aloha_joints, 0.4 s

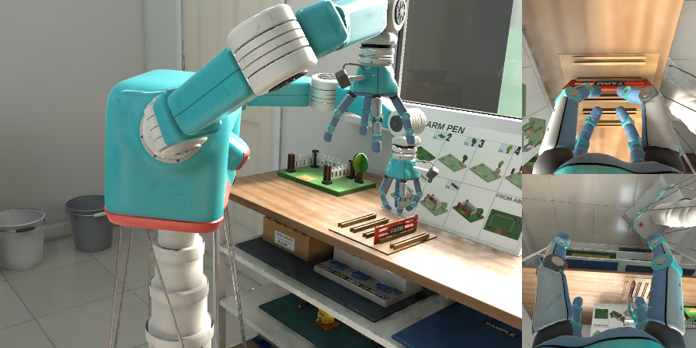R joints 115 78 -80 109 120 -99 -33, 399 -272 337, 0 0 -100, 0 100 0, 126, tips 0 -73 123, 72 0 123, 0 72 123, -72 0 123. L joints 92 30 -83 69 -85 81 -38, 548 87 91, 0 0 -100, -9 -100 0, 34, tips 0 24 123, 24 0 123, 0 -23 123, -24 0 124. Torso joints 349. Base. Camera 239 -1216 524, -3 96 -27, 100 4 2
[1.599, 0.520, -1.444, 1.205, -1.485, 1.412, -0.668, 0.27, 0.000, 0.024, 0.123, 0.024, 0.000, 0.123, 0.000, -0.023, 0.123, -0.024, 0.000, 0.124, 2.004, 1.354, -1.394, 1.895, 2.101, -1.726, -0.573, 1.00, 0.000, -0.073, 0.123, 0.072, 0.000, 0.123, 0.000, 0.072, 0.123, -0.072, 0.000, 0.123, 0.349, 0.000, 0.000, 0.000]

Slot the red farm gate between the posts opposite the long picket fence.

[1.577, 0.511, -1.454, 1.201, -1.501, 1.388, -0.668, 0.27, 0.000, 0.024, 0.123, 0.023, 0.000, 0.123, 0.000, -0.024, 0.123, -0.024, 0.000, 0.124, 2.004, 1.354, -1.394, 1.895, 2.101, -1.726, -0.573, 1.00, 0.000, -0.073, 0.123, 0.072, 0.000, 0.123, 0.000, 0.072, 0.123, -0.072, 0.000, 0.123, 0.349, 0.000, 0.000, 0.000]
